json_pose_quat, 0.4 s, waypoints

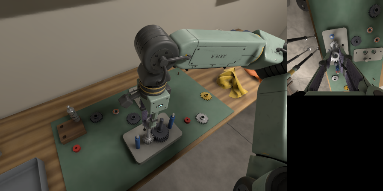R 555 74 1034, 0 -1 -100, 98 -17 0, 22. Base. Camera 369 227 1421, 54 -37 -75, -55 -83 1
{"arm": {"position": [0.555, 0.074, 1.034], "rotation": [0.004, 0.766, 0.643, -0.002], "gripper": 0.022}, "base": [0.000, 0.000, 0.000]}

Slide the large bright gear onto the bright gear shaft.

{"arm": {"position": [0.551, 0.079, 1.007], "rotation": [-0.001, 0.766, 0.643, -0.002], "gripper": 0.012}}
